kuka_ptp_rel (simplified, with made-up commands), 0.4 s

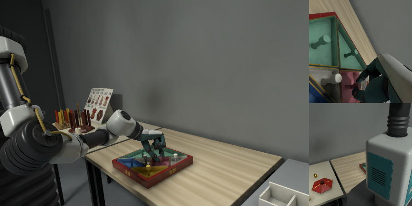R joints -23 38 108 -10 -52 37, 360 -475 58, 5 -39 -92, 97 -21 14, 4, tips 15 32 124, 16 57 126, 6 45 63, -10 42 56, -22 41 51. Torso joints 377. Base. Camera -310 -849 408, 86 48 -17, 47 -88 -9

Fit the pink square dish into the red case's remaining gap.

PTP_REL {A1 -0.17, A2 0.68, A3 0.82, A4 0.46, A5 -0.73, A6 0.24}
GRIP(13.7)
SET_thumb({thumb_x -0.5, thumb_y -18.4, thumb_z 2.7})
SET_index({index_x -2.2, index_y 19.7, index_z 3.3})
